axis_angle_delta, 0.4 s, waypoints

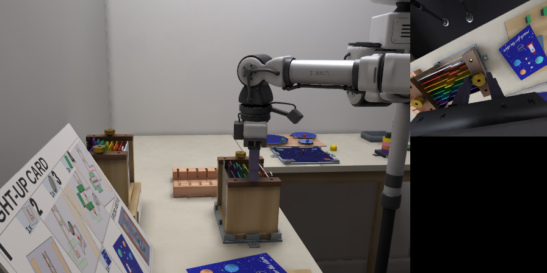R 514 248 164, -1 -2 -100, -9 100 -2, 35. Base. Camera 455 1110 454, 19 -95 -24, -98 -19 1

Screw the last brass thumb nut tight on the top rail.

position: -0.1 0.0 0.0; rotation: 0.01 0.01 1.00 52.0
base: 0.0 0.0 0.0
